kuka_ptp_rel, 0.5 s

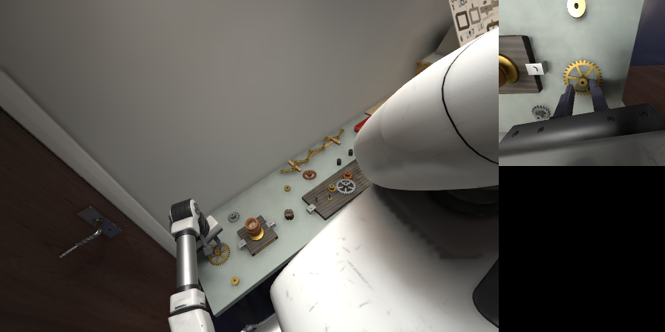R joints -90 91 84 113 86 95 149, 618 247 47, 0 -1 -100, -13 99 -1, 29. Torso joints 508. Base. Camera 148 202 746, 68 -26 -68, -56 -79 -26

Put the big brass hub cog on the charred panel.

PTP_REL {A1 -0.21, A2 -1.41, A3 2.28, A4 0.18, A5 2.19, A6 -1.53, A7 0.22}
